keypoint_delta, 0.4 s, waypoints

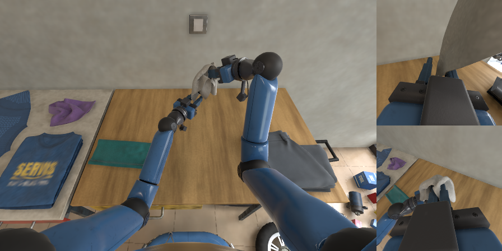R 91 376 550, -54 53 66, 77 0 64, 8. L 38 542 595, 53 9 84, 84 0 -54, 35. Base. Head 0 52. Camera 1532, 0 78 62, 100 0 0

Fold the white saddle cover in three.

R500500500504500503497500497 L500500500492500505508500495 B500500500 E499500
